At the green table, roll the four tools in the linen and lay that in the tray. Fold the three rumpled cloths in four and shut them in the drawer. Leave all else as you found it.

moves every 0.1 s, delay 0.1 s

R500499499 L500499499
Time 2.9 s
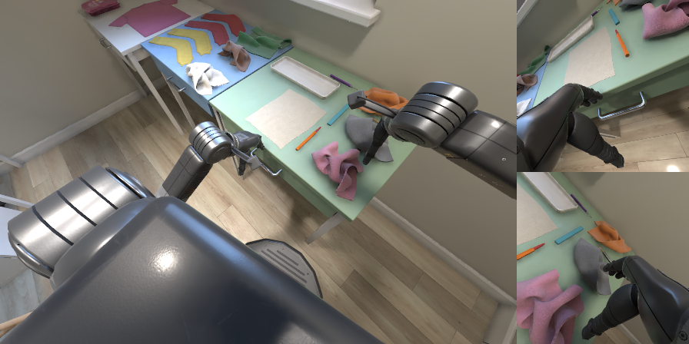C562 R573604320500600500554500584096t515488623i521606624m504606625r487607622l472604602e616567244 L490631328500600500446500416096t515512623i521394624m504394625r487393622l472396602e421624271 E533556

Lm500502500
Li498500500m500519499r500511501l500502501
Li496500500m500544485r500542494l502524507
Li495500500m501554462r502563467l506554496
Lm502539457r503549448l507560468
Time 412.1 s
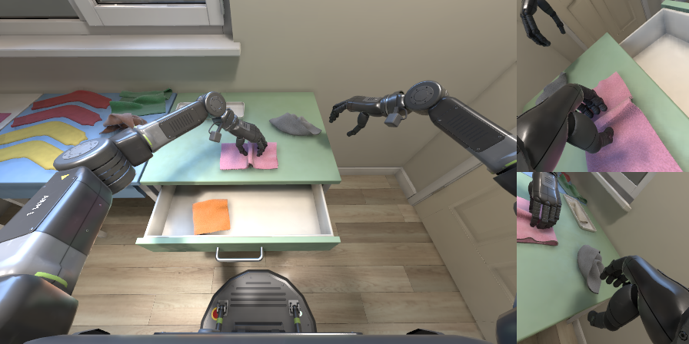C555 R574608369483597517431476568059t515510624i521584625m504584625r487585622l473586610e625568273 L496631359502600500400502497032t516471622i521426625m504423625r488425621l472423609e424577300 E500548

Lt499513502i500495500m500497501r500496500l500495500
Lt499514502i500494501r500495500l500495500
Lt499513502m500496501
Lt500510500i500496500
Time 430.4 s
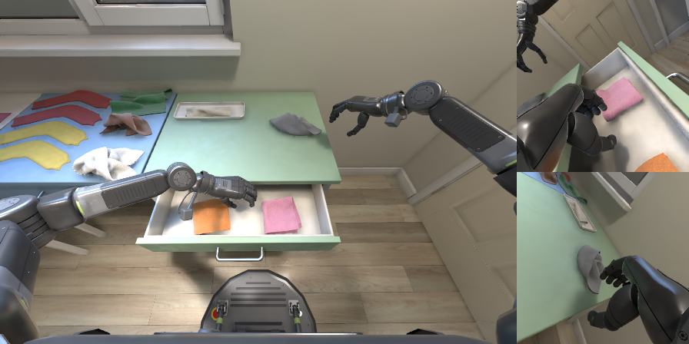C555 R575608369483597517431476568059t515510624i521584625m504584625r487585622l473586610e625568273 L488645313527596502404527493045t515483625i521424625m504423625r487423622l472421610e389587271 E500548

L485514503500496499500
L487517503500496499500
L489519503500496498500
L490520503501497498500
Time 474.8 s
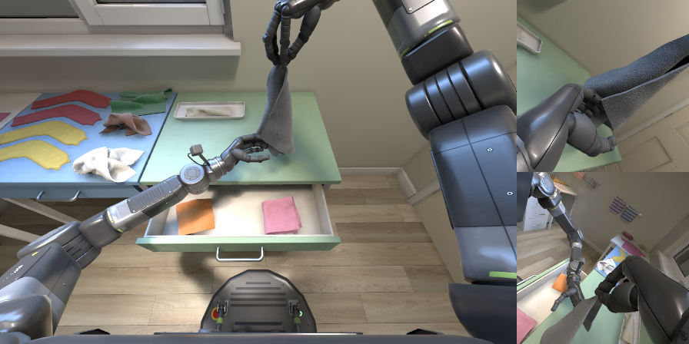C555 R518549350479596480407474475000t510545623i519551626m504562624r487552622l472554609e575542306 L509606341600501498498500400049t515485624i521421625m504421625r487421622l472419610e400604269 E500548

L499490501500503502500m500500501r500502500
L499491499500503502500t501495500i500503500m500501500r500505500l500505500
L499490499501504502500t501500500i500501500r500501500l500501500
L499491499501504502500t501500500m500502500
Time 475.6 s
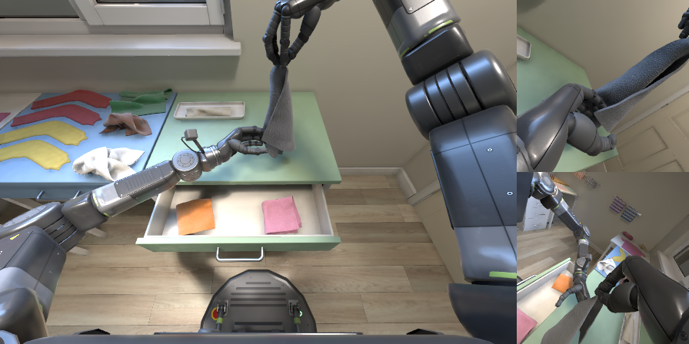C555 R518549350479596480407474475000t510545623i519551626m504562624r487552622l472554609e575542306 L508599341599506489489500401045t515483624i521423625m504423626r487423622l472421610e397594274 E500548

L500495499
hold
hold
hold
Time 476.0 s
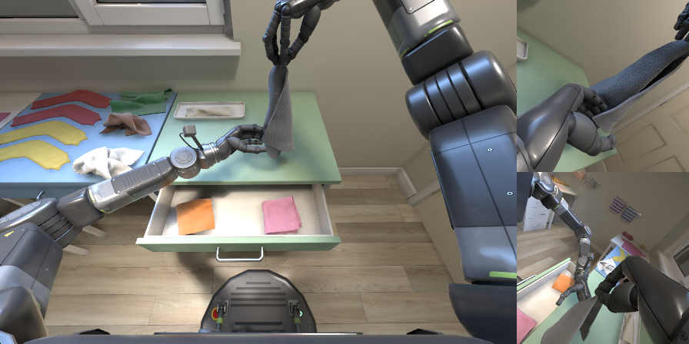C555 R518549350479596480407474475000t510545623i519551626m504562624r487552622l472554609e575542306 L508598341599507488488500401044t515483624i521424625m504423626r487424622l472421610e396593275 E500548

hold
hold
hold
hold
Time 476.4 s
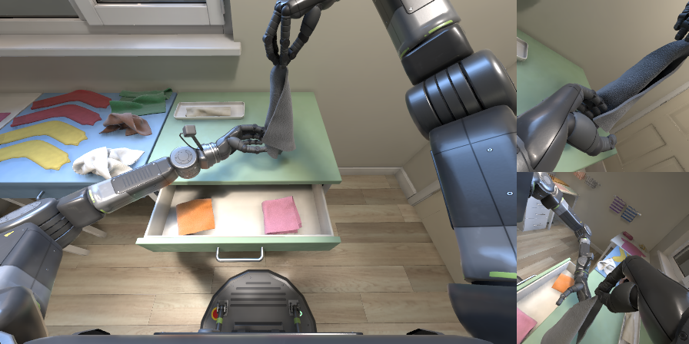C555 R518549350479596480407474475000t510545623i519551626m504562624r487552622l472554609e575542306 L508598341599507488488500401044t515483624i521424625m504423626r487424622l472421610e396593275 E500548

hold
hold
hold
hold
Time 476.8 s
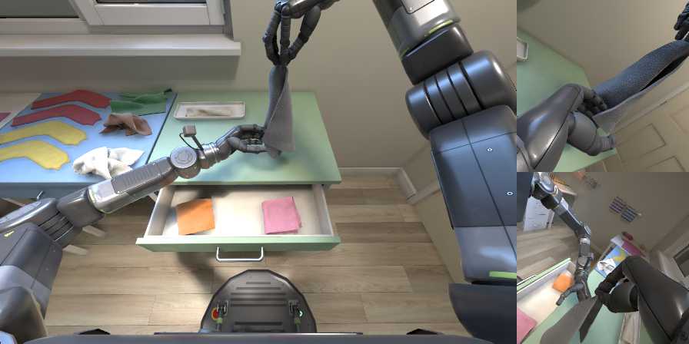C555 R518549350479596480407474475000t510545623i519551626m504562624r487552622l472554609e575542306 L508598341599507488488500401044t515483624i521424625m504423626r487424622l472421610e396593275 E500548

hold
hold
hold
hold
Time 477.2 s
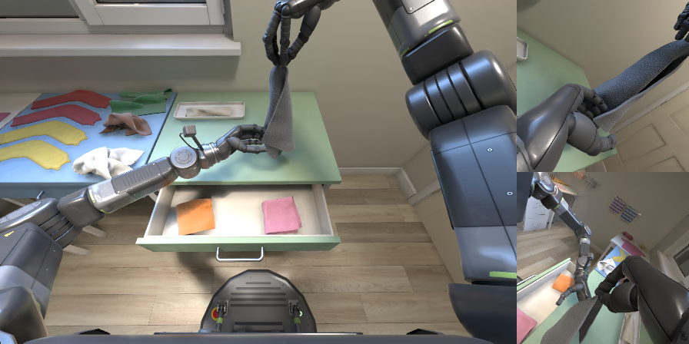C555 R518549350479596480407474475000t510545623i519551626m504562624r487552622l472554609e575542306 L508598341599507488488500401044t515483624i521424625m504423626r487424622l472421610e396593275 E500548

hold
hold
hold
hold
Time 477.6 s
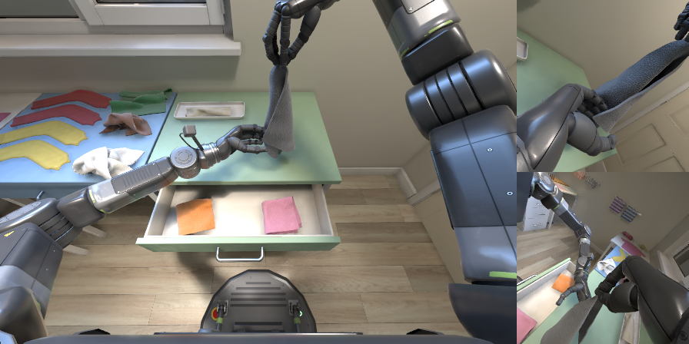C555 R518549350479596480407474475000t510545623i519551626m504562624r487552622l472554609e575542306 L508598341599507488488500401044t515483624i521424625m504423626r487424622l472421610e396593275 E500548

hold
hold
hold
hold
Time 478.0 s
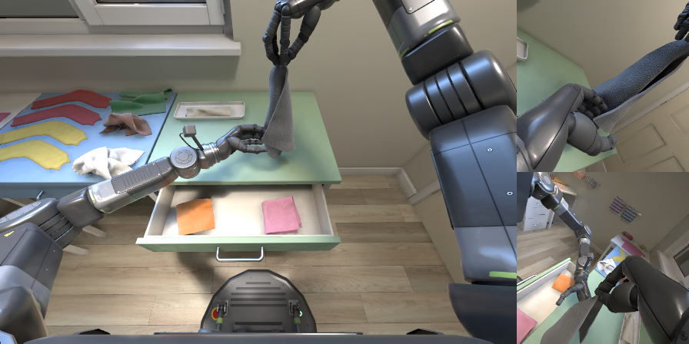C555 R518549350479596480407474475000t510545623i519551626m504562624r487552622l472554609e575542306 L508598341599507488488500401044t515483624i521424625m504423626r487424622l472421610e396593275 E500548

hold
hold
hold
hold
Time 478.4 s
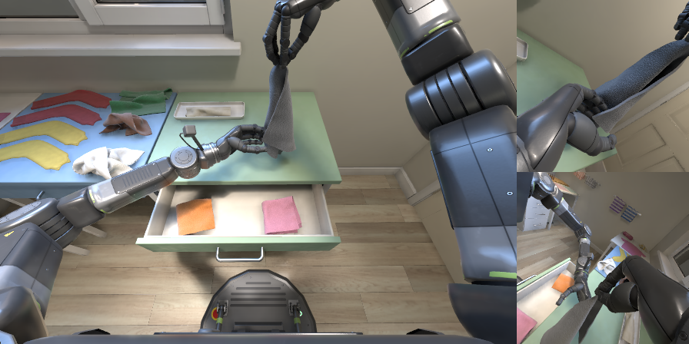C555 R518549350479596480407474475000t510545623i519551626m504562624r487552622l472554609e575542306 L508598341599507488488500401044t515483624i521424625m504423626r487424622l472421610e396593275 E500548

L502499500500501500500t500497500i500502500m500503500r500502500l500502500
L503499501t500495500i500503500m500502500r500506500l500506500
L505499502500502500500t500498500m500502500r500503500l500500499
L505499502t500496500i500505500m500506500r500505500l500503500
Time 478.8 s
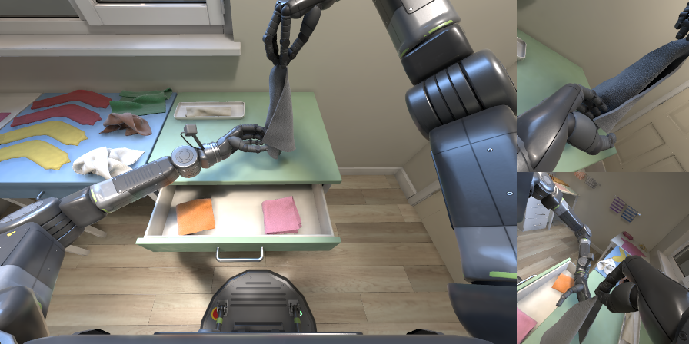C555 R518549350479596480407474475000t510545623i519551626m504562624r487552622l472554609e575542306 L509598342599507486486500401039t515480624i521426625m504425626r488428622l472425609e397594275 E500548

L505499502t500496500i500505500l500503500
L505499501501501500500i500505500m500506500r500505500l500505500
L505498501t499496500i500504500m500504500l500505500
L504499502500501501500t499496500i500505500m500505500r500504500l500505500
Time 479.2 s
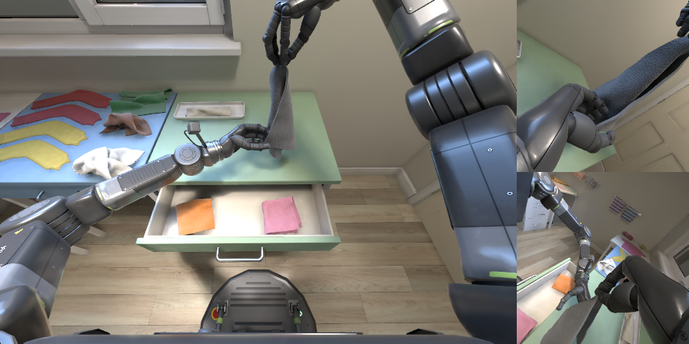C555 R518549350479596480407474475000t510545623i519551626m504562624r487552622l472554609e575542306 L511598342599507485485501401028t515476624i521432625m504433626r488433622l472429609e399595276 E500548

L503499502t500496500l500504500
L503499502500501500500t500498500i500502500m500501500r500504500l500504500
Lt501493498i500504499m500503499r500507500l500507500
Lt500498500i500501500m500501500r500500499l500501500
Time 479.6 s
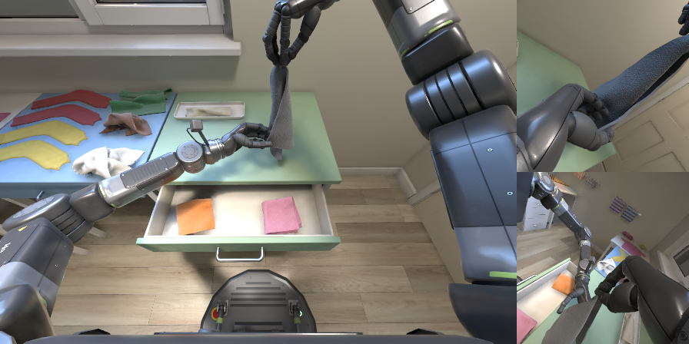C555 R518549350479596480407474475000t510545623i519551626m504562624r487552622l472554609e575542305 L512598343598507483483500401019t515471624i521437625m504436625r487438622l472436609e400595278 E500548

Lt500498500i500502500m500501500r500502499l500502500
Lt500495499i500503499m500502499r500503500l500503500
Lt500492498i500505499m500503499r500505500l500505500
Lt500495499i500503500
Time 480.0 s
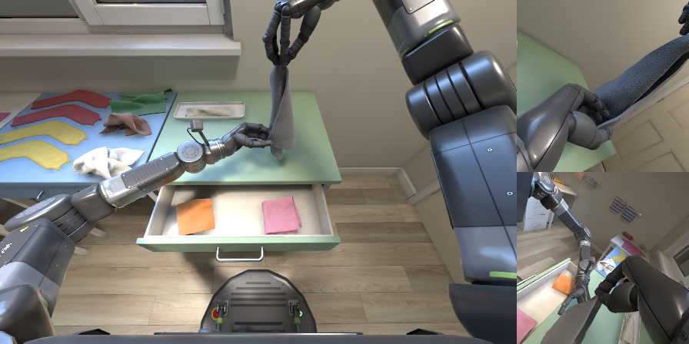C555 R518549350479596480407474475000t510545623i519551626m504562624r487552622l472554609e575542306 L512598343598507484484500401010t515465623i521441624m504439625r487442622l472440609e400595278 E500548

Lt500500501i500501500r500502500l500502500
Lt500502501r500502500l500502500
Lr500502500l500502500
Lt500502500r500502500
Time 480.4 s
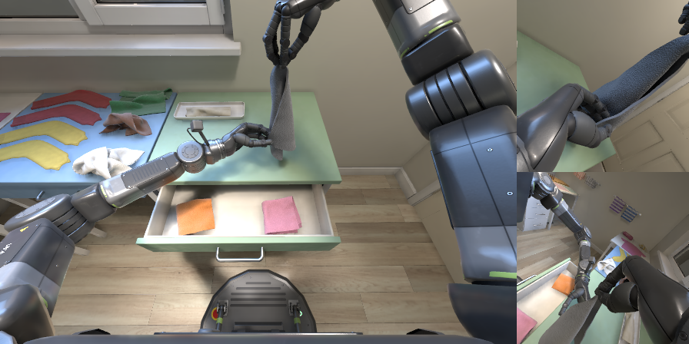C555 R518549350479596480407474475000t510545623i519551626m504562624r487552622l472554609e575542306 L512598343598507484484500401009t515465624i521442624m504440624r487444621l472442609e400595278 E500548

Li500499501m500501501
hold
hold
Ll500501500
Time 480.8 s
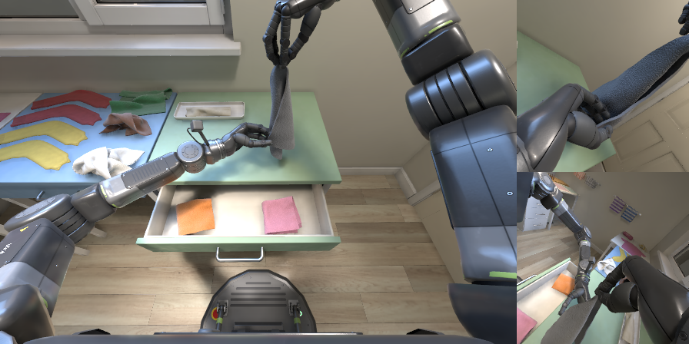C555 R518549350479596480407474475000t510545623i519551626m504562624r487552622l472554609e575542306 L512598343598507484484500401011t515467624i521441625m504441625r487446621l472443609e400595278 E500548

hold
hold
L500499497500499500500t500501501
L501499495500498500500
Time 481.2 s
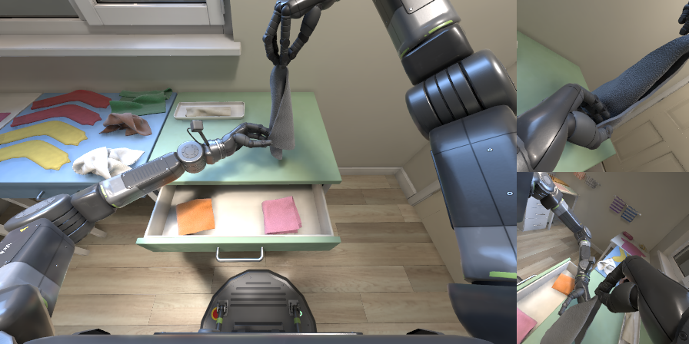C555 R518549350479596480407474475000t510545623i519551626m504562624r487552622l472554609e575542305 L511599343598507484484500401011t515467624i521441625m504441625r487446621l472444609e400594277 E500548

L502498493500496500500r500501500
L502498491500495500500t500499500i500501500m500501500l500501500
L502499490500495500500r500501500
L502499490500495500500r500501500
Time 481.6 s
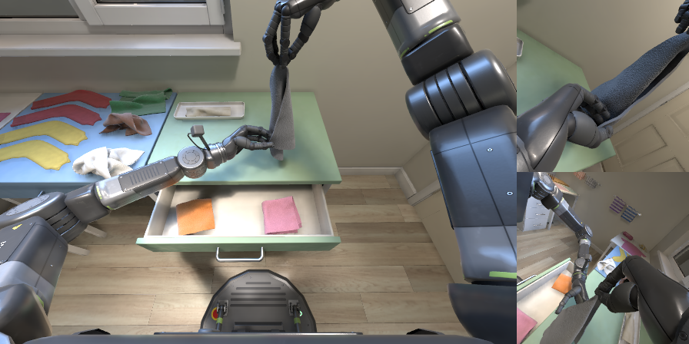C555 R518549350479596480407474475000t510545623i519551626m504562624r487552622l472554609e575542306 L512598341599507490490500400010t515467624i521441625m504442625r488446621l472445609e398591278 E500548

L502499490500495500500t500499500i500501500m500501500l500501500e497494501
L502498491500495500500r500501500e498496500
L502499493t500499500
L501499495500498500500i500501500m500501500r500501500l500501500
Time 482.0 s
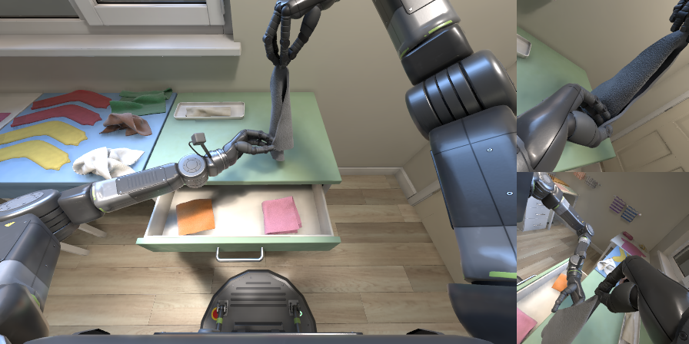C555 R518549350479596480407474475000t510545623i519551626m504562624r487552622l472554609e575542306 L513599338600507496496500400009t515466624i521442625m504442625r487447622l472446609e396589278 E500548

Lt500499500
Li500501500
Lt500499500m500501500r500501500l500501500
Li500501500
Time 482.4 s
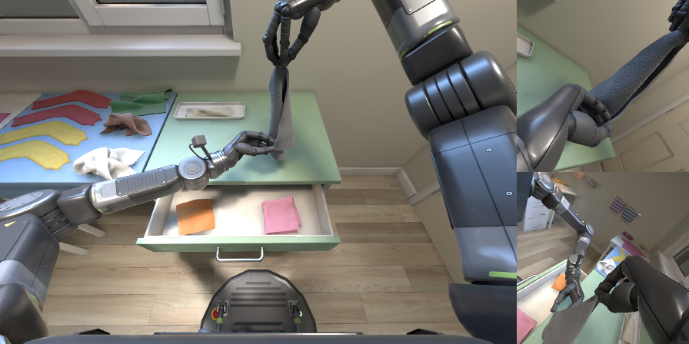C555 R518549350479596480407474475000t510545623i519551626m504562624r487552622l472554609e575542306 L513599337600507497497500400006t515465624i521443625m504444625r487449622l472447609e396589278 E500548

hold
Lt500499500i500501500r500501500l500501500
Lm500501500
hold
Li500501500r500501500
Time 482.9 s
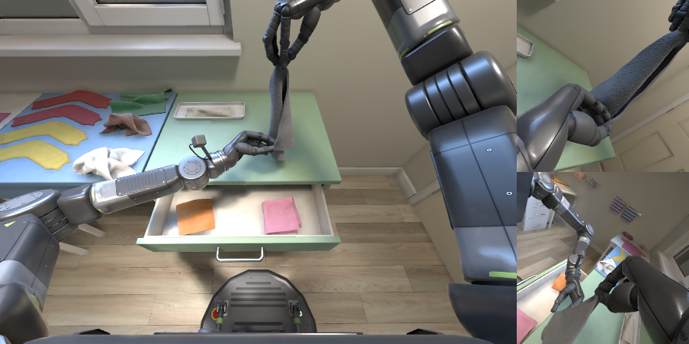C555 R518549350479596480407474475000t510545623i519551626m504562624r487552622l472554609e575542306 L513599337600507497497500400004t516464624i521444625m504445625r487450622l472448609e396589278 E500548

L500502497500499499500r500499500l500499500
L500508493500498498500t500501500i500498500m500497500r500495500l500495500
L501514490500498496500t500503500i500494500m500494500r500492500l500491500
L501517491501498495500t500506500i500492500m500492500r500488500l500489500
L500519492501498496500t500503500i500495500m500496500r500492500l500493500
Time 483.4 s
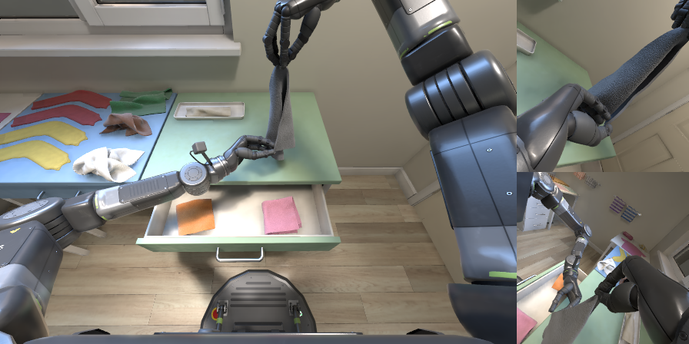C555 R518549350479596480407474475000t510545623i519551626m504562624r487552622l472554609e575542306 L513603335600503499499500400010t515466624i521441625m504441625r487444621l472441609e398599272 E500548

L501518493500499498500t500506500i500494500m500494500r500492500l500492500
L502516493t500504500m500497500l500495500
L503512493t500506500i500495500m500494500r500494500l500494500
L502509493m500497500r500497500
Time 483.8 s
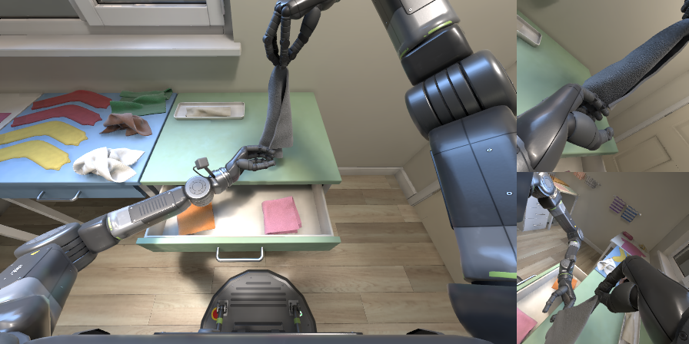C555 R518549350479596480407474475000t510545623i519551626m504562624r487552622l472554609e575542306 L513610333600500501501500400022t515472624i521434625m504434625r487434621l472432609e401608265 E500548

L502504495t500505500i500495500m500495500r500495500l500495500
L503501496
L503499496t500505500i500495500m500495500r500495500l500495500
L502499496t500504500r500496500
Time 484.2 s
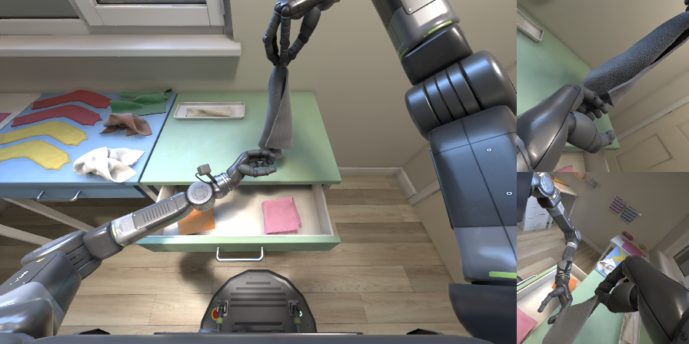C555 R518549350479596480407474475000t510545623i519551626m504562624r487552622l472554609e575542306 L514612331600500501501500400033t515477624i521429625m504429625r487428621l473426609e402609264 E500548

L500499496t500505500i500496500m500495500r500495500l500495500
L500499496t500504500i500496500
L500499496t500505500i500495500m500496500r500496500l500496500
L501499497t500504500m500497500r500497500l500497500
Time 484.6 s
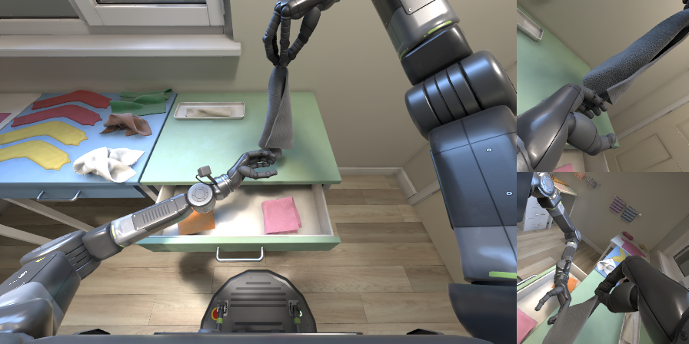C555 R518549350479596480407474475000t510545623i519551626m504562624r487552622l472554609e575542306 L514612330600500501501500400044t515482624i521424625m504424625r487423621l473421610e401609263 E500548

hold
L500498498
hold
hold
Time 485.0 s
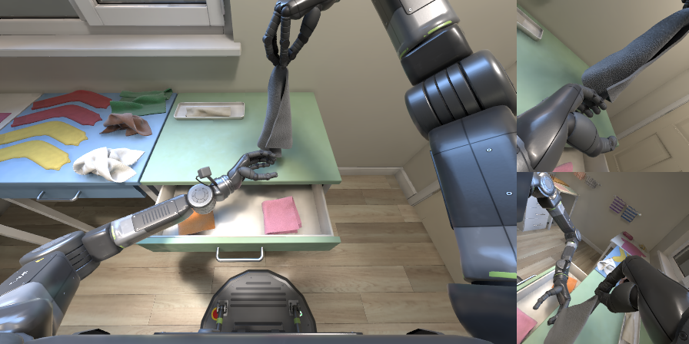C555 R518549350479596480407474475000t510545623i519551626m504562624r487552622l472554609e575542306 L514612329600500501501500400049t515486624i521421625m504421625r487421621l473419610e401609263 E500548

hold
L501499501
L501499503
L500499506
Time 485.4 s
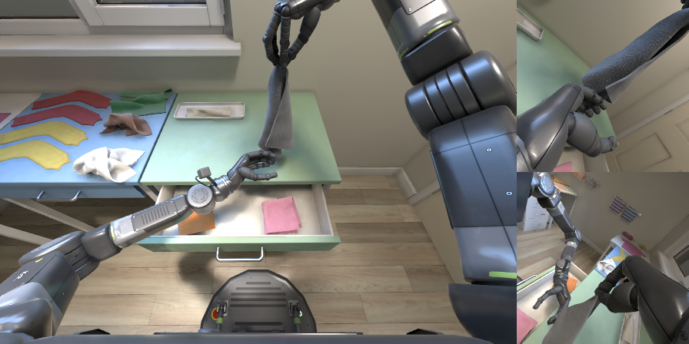C555 R518549350479596480407474475000t510545623i519551626m504562624r487552622l472554609e575542306 L514612329600500501501500400049t515486624i521421625m504421625r487421621l473419610e401609263 E500548

L500499508
L500499510
L500499511
L500499511
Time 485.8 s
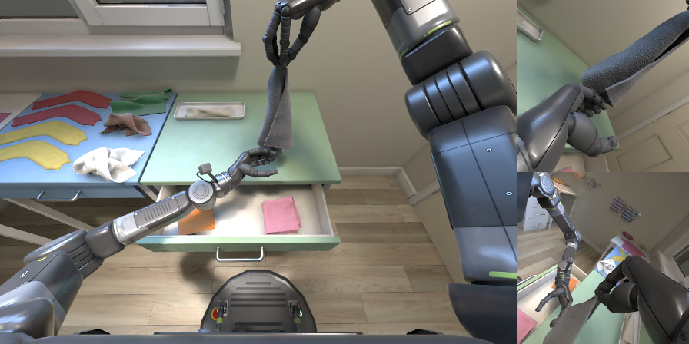C555 R518549350479596480407474475000t510545623i519551626m504562624r487552622l472554609e575542306 L514612333600500501501500400049t515486624i521421625m504421625r487421621l473419610e403610264 E500548

L500499512
L501498511
L500499510
L500499508
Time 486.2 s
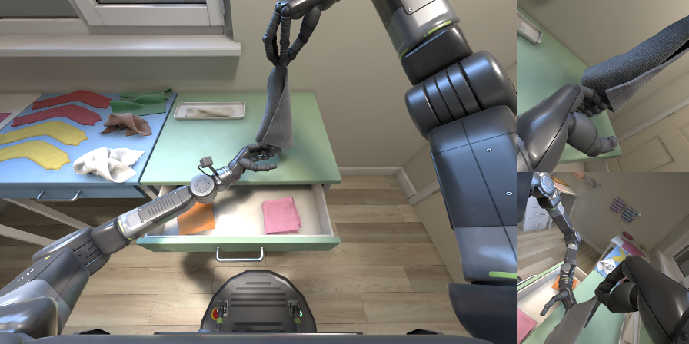C555 R518549350479596480407474475000t510545623i519551626m504562624r487552622l472554609e575542306 L514612338600500500500500400049t515486624i521421625m504421625r487421621l473419610e405610266 E500548

L500499506
L501498503
hold
L500499500
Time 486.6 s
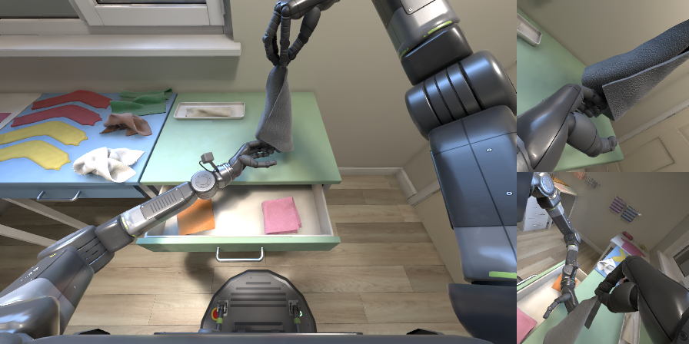C555 R518549350479596480407474475000t510545623i519551626m504562624r487552622l472554609e575542306 L514612340600500500500500400049t515486624i521421625m504421625r487421621l473419610e406611267 E500548

hold
hold
hold
hold
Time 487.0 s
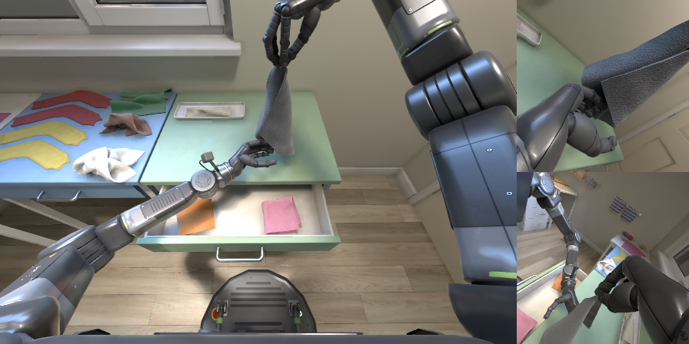C555 R518549350479596480407474475000t510545623i519551626m504562624r487552622l472554609e575542306 L514612341600500501501500400049t515486624i521421625m504421625r487421621l473419610e406611267 E500548

hold
hold
hold
hold
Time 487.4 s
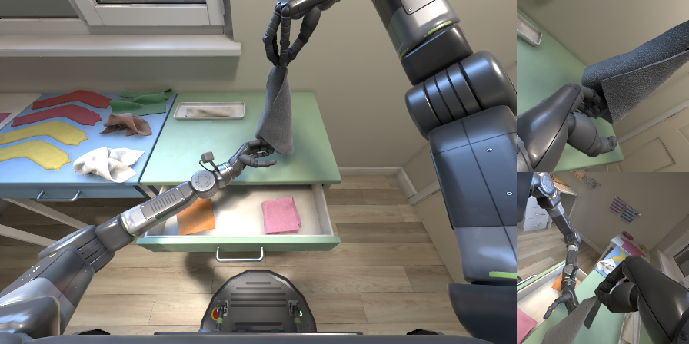C555 R518549350479596480407474475000t510545623i519551626m504562624r487552622l472554609e575542306 L514612341600500501501500400049t515486624i521421625m504421625r487421621l473419610e406611267 E500548

hold
hold
hold
hold
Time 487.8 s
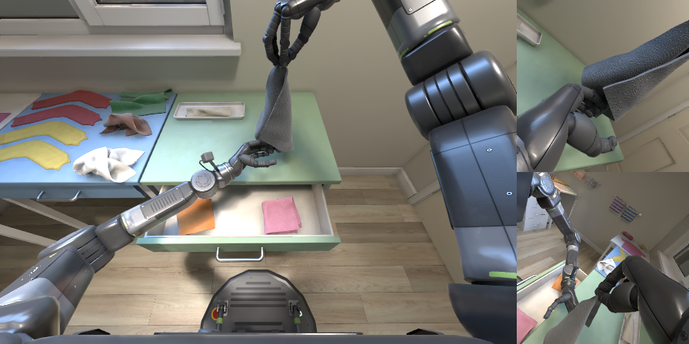C555 R518549350479596480407474475000t510545623i519551626m504562624r487552622l472554609e575542306 L514612341600500501501500400049t515486624i521421625m504421625r487421621l473419610e406611267 E500548

hold
hold
hold
hold
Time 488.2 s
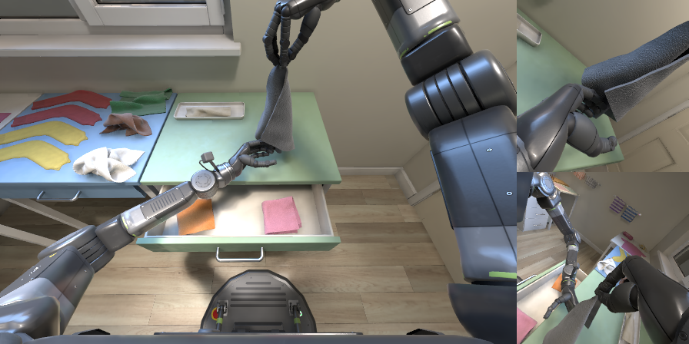C555 R518549350479596480407474475000t510545623i519551626m504562624r487552622l472554609e575542306 L514612341600500501501500400049t515486624i521421625m504421625r487421621l473419610e406611267 E500548

hold
hold
hold
hold
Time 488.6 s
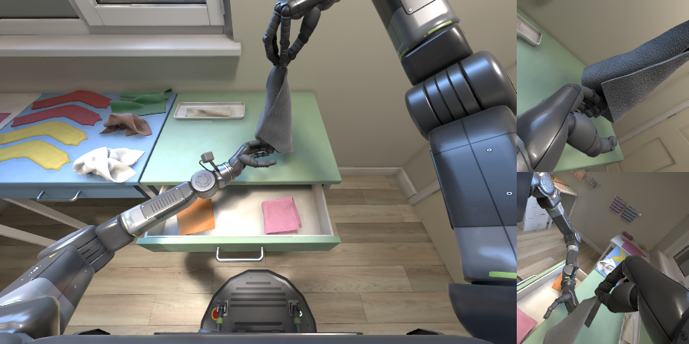C555 R518549350479596480407474475000t510545623i519551626m504562624r487552622l472554609e575542306 L514612341600500501501500400049t515486624i521421625m504421625r487421621l473419610e406611267 E500548

hold
hold
hold
hold
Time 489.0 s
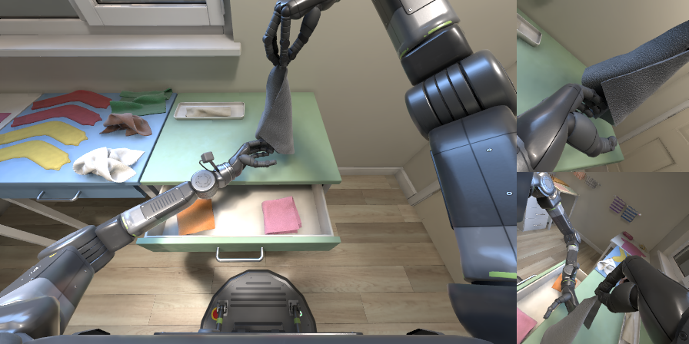C555 R518549350479596480407474475000t510545623i519551626m504562624r487552622l472554609e575542306 L514612341600500501501500400049t515486624i521421625m504421625r487421621l473419610e406611267 E500548

L500497499
L500495499
L500493499
L500492499
L499490499500501499500
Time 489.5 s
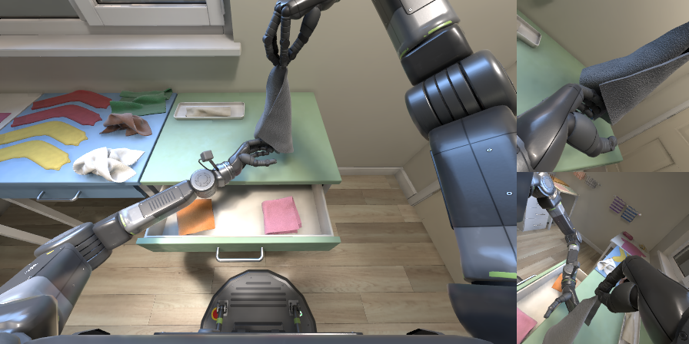C555 R518549350479596480407474475000t510545623i519551626m504562624r487552622l472554609e575542306 L514610341600500501501500400049t515486624i521421625m504421625r487421621l473419610e405608268 E500548

L499489499500502499500
L498489498500502500500
L498488497501503501500
L498488497501503501500
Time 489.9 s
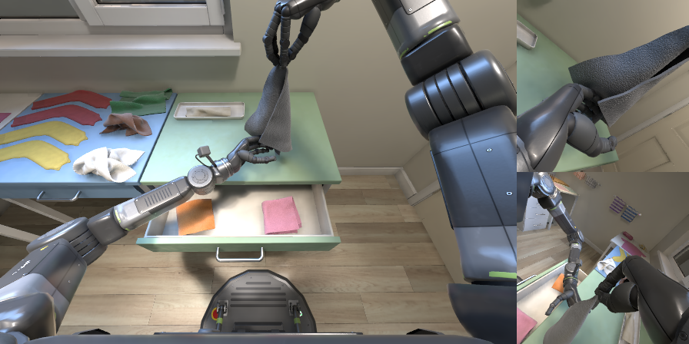C555 R518549350479596480407474475000t510545623i519551626m504562624r487552622l472554609e575542306 L513606340600500498498500400049t515486624i521421625m504421625r487421621l473419610e403605270 E500548

L498489496500503502500t500499500r500502500l500501500
L498490497500502502500t500494500i500503500m500501500r500506500l500506500
L497490498500502502500t500497500i500502500m500502500r500502500l500501500
L498491498500503503500t500495500i500503500r500504500l500504500
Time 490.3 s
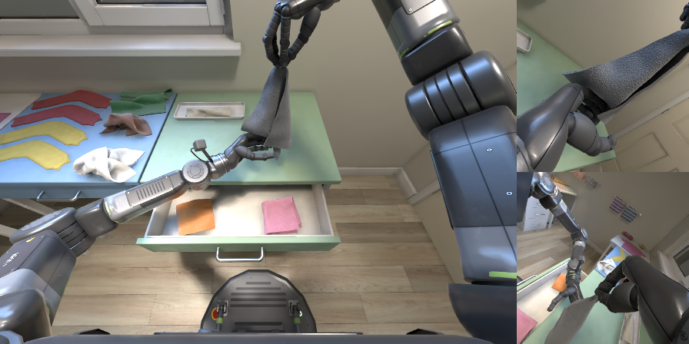C555 R518549350479596480407474475000t510545623i519551626m504562624r487552622l472554609e575542306 L512602339600502494494500400044t515482624i521423625m504422625r487425622l473422610e399599273 E500548

L498490498501503503500t501486498i500508499m500505499r500504500l500504500
L499492499501502503500t500498500i500503500m500504500r500502500l500502500
L499494499500502502500t500492498i500505499m500504499r500504500l500504500
L500495500t499504501i500501501m500501501r500501500l500501500
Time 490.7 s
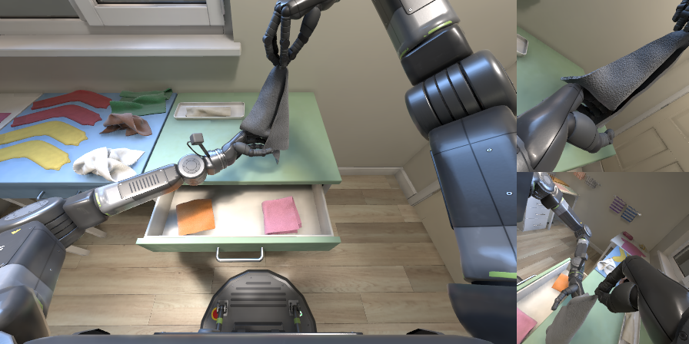C555 R518549350479596480407474475000t510545623i519551626m504562624r487552622l472554609e575542306 L512599339599506491491500400032t515475624i521428625m504427625r487428622l473425610e397592276 E500548

L500497500t500498500i500502500m500501500r500504500l500504500
Lt501491498i500506499m500503499r500503500l500504500
Lt500503501i500499500m500502500r500499500l500499500
Lr500497500
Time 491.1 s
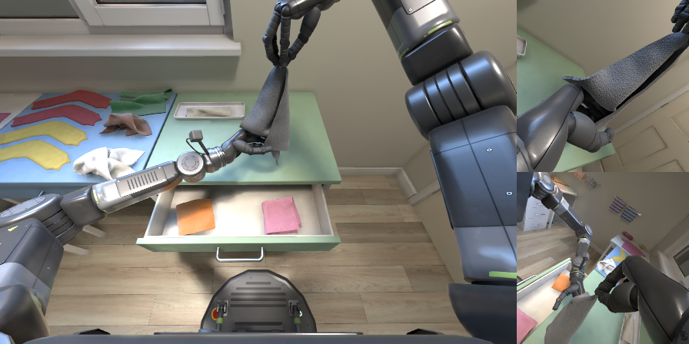C555 R518549350479596480407474475000t510545623i519551626m504562624r487552622l472554609e575542306 L511599339599506490490500400024t516470623i521432625m504429625r487431622l473429610e397592276 E500548

hold
Lt500503500i500499500
hold
hold
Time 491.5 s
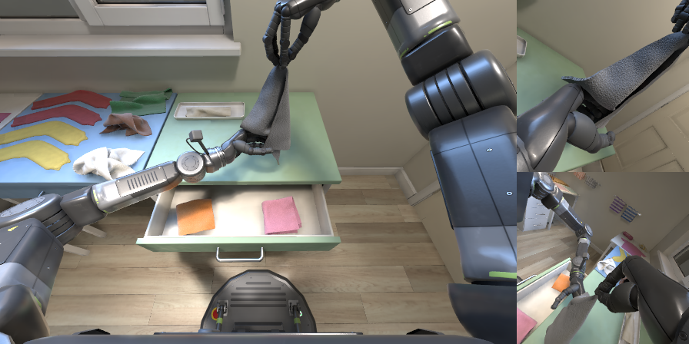C555 R518549350479596480407474475000t510545623i519551626m504562624r487552622l472554609e575542306 L511599339599506490490500400034t515478624i521429625m504429625r487428622l473426610e397592276 E500548

hold
hold
hold
hold
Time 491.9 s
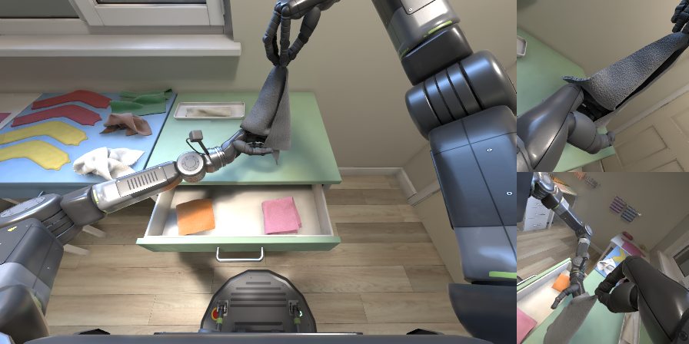C555 R518549350479596480407474475000t510545623i519551626m504562624r487552622l472554609e575542306 L511599339599506490490500400034t515478624i521429625m504429625r487428622l473426610e397592276 E500548

hold
hold
hold
hold
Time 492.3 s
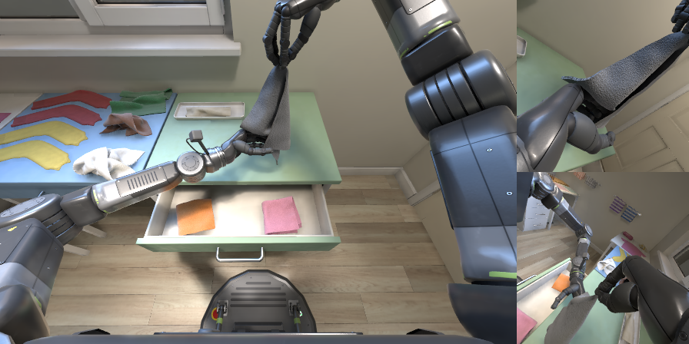C555 R518549350479596480407474475000t510545623i519551626m504562624r487552622l472554609e575542306 L511599339599506490490500400034t515478624i521429625m504429625r487428622l473426610e397592276 E500548

Lt500498500i500501500m500502500r500502500
Lt500497500m500501500r500506500l500506500
Lt501491498i500504499m500502499
L501499499t500499500i501500500m500501500r500501500l500502500
